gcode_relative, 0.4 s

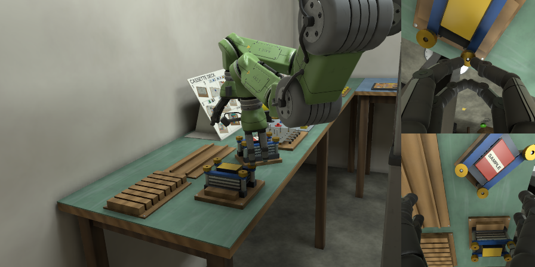R 416 -198 150, 0 0 -100, -100 0 0, 126, tips 18 -80 143, 18 80 143, -18 80 143, -18 -80 143. L 270 -30 102, -8 -4 -100, 45 -89 0, 7, tips 19 10 147, 18 -14 147, -18 -5 145, -18 5 145. Base. Camera -89 858 464, 50 -82 -28, -86 -50 -7

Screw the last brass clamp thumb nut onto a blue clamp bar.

T2 G91 G1 X-1.3 Y2.2 Z-0.2 A0.0 B0.3 C-8.1 S0.0
T2 M100 (thumb) 0.6 8.7 5.5
T2 M100 (index) 0.0 -10.1 8.1
T2 M100 (middle) 0.0 -10.9 8.0
T2 M100 (ring) 0.0 11.2 8.9
